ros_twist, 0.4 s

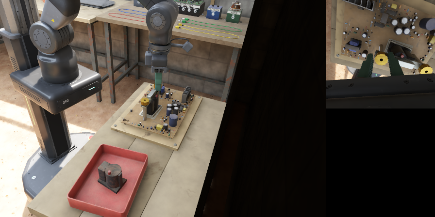R 504 86 944, 0 0 -100, 60 -80 0, 31. Camera 922 -503 1375, -44 67 -59, 81 59 6

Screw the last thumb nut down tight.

twist: {linear: {x: 0.001, y: -0.001, z: 0.001}, angular: {x: 0.00, y: 0.00, z: 0.78}}
gripper: {position: 0.030}
